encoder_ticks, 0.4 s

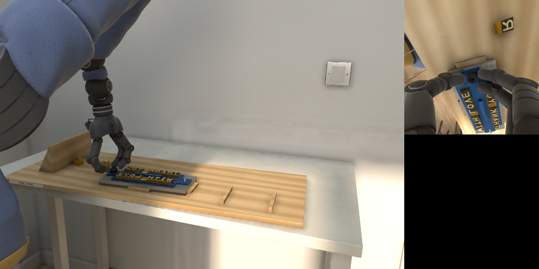R joints 128 7 -131 122 -49 16 -155, 597 -2 49, 3 -11 -99, 99 -16 4, 23, tips 0 -24 159, 15 21 160, -15 22 160. Torso joints 628. Base. Camera -232 -723 447, 87 42 -26, 44 -90 1
3501,2131,556,3438,1491,2225,282,23,0,-24,159,15,21,160,-15,22,160,628,0,0,2048

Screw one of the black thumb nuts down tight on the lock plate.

3500,2132,556,3439,1491,2224,279,17,0,-20,159,15,18,161,-15,18,160,629,0,0,2048
